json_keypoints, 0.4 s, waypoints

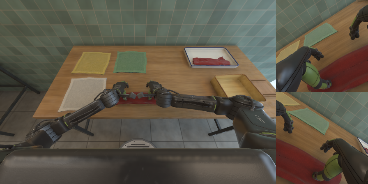R 448 -71 30, 20 15 -97, 98 -1 20, 72, tips 15 3 124, 23 90 125, 6 90 126, -10 40 66, -21 39 60. L 447 78 27, 19 -17 -97, -98 1 -19, 72, tips 15 -3 124, 23 -90 126, 7 -90 125, -10 -40 66, -21 -40 59. Base. Head 0 57. Camera 92 0 586, 54 0 -84, 0 -100 0
{"right": {"points": [424.3, -89.6, 145.9, 402.7, -70.8, 20.6, 493.0, -71.9, 38.8], "thumb": [15.2, 3.2, 124.5], "index": [23.5, 90.3, 125.2], "middle": [6.2, 90.3, 125.6], "ring": [-9.9, 40.1, 65.8], "little": [-21.3, 39.1, 59.8]}, "left": {"points": [424.8, 97.7, 142.7, 402.2, 78.0, 17.7, 492.6, 77.2, 35.5], "thumb": [14.7, -3.3, 124.2], "index": [23.3, -90.3, 125.5], "middle": [6.6, -90.4, 124.9], "ring": [-9.9, -40.2, 66.2], "little": [-21.2, -39.6, 59.1]}, "base": [0.0, 0.0, 0.000], "head": [-0.002, 0.999]}

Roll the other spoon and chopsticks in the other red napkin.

{"right": {"points": [406.5, -89.5, 142.3, 393.1, -70.6, 15.9, 481.9, -71.6, 39.7], "thumb": [15.3, 3.3, 124.5], "index": [23.5, 90.5, 125.2], "middle": [6.2, 90.5, 125.7], "ring": [-9.9, 40.4, 65.5], "little": [-21.1, 39.2, 59.1]}, "left": {"points": [407.8, 97.6, 140.2, 392.6, 77.9, 14.2, 481.5, 77.0, 37.1], "index": [23.2, -90.5, 125.5], "middle": [6.6, -90.5, 124.9], "ring": [-9.6, -39.5, 65.3], "little": [-21.8, -39.6, 59.1]}, "base": [0.0, 0.1, 0.000]}
